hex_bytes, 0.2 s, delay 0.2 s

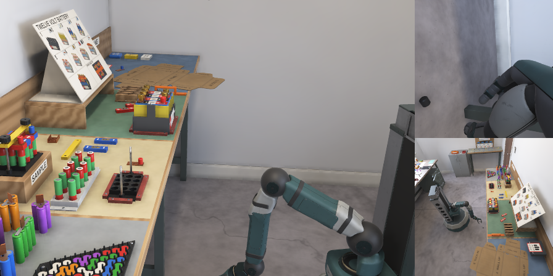R 68 1252 1502, -19 80 56, -94 1 -33, 20, tips 15 22 124, 15 72 126, 6 43 74. Base. Camera 1431, 1 37 93, 100 -4 0

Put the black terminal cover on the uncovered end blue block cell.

84F80186C800800800CA7800800800800800800800800800800800800
